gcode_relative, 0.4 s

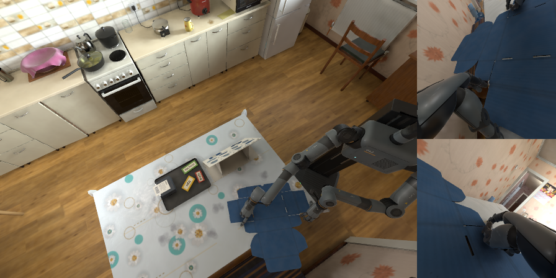R 763 -499 -12, 33 -5 -94, 93 -12 34, 0, tips 35 77 94, 30 111 120, 6 40 65, -13 38 60. L 503 -146 16, -21 2 -98, -98 8 21, 96, tips 17 13 122, 29 -106 123, 6 -107 125, -18 -107 121. Base. Camera 907 -603 1403, -35 -28 -89, -51 86 -7

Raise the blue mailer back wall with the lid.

T1 G91 G1 X-4.8 Y-2.1 Z-0.9
T2 G91 G1 X0.4 Y-0.6 Z-0.1
